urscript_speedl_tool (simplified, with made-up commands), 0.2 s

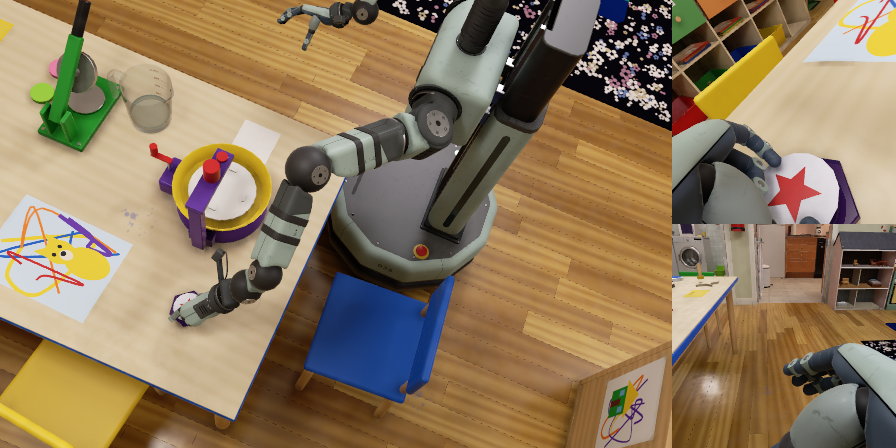R 95 1436 1207, -61 65 -46, -66 -9 74, 81, tips 13 -10 103, 18 89 104, 3 90 105, -11 90 102. L -115 1500 465, -24 92 30, 78 1 62, 32, tips 13 -9 94, 12 -69 94, 5 -38 54, -9 -35 48. Camera 2059, 13 90 41, 99 -14 0

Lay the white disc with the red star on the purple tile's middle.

right: speedl(in_tool([0.000, 0.000, 0.000, 0.00, 0.00, 0.00]), a=5)
right: rq_move(0)
right: set_thumb([0.000, 0.000, 0.000])
right: set_index([0.000, 0.000, 0.000])
right: set_middle([0.000, 0.000, 0.000])
right: set_ring([0.000, 0.000, 0.000])
left: speedl(in_tool([-0.009, 0.004, 0.032, -0.02, -0.01, 0.06]), a=5)
left: rq_move(167)
left: set_thumb([0.000, 0.000, 0.000])
left: set_index([0.000, 0.000, 0.000])
left: set_middle([0.000, 0.000, 0.000])
left: set_ring([0.000, 0.000, 0.000])
